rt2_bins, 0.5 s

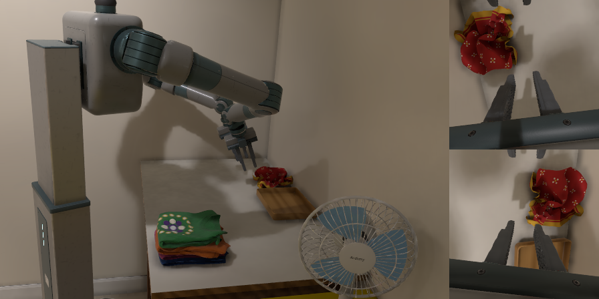R 673 -8 889, 39 -3 -92, 81 -46 36, 36. L 725 114 885, 32 -20 -93, -86 36 -37, 33. Base. Camera -457 -1351 1539, 56 76 -32, 81 -58 5

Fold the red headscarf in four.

0 134 122 122 152 137 65 183 132 125 111 130 135 128 197 128 128 128
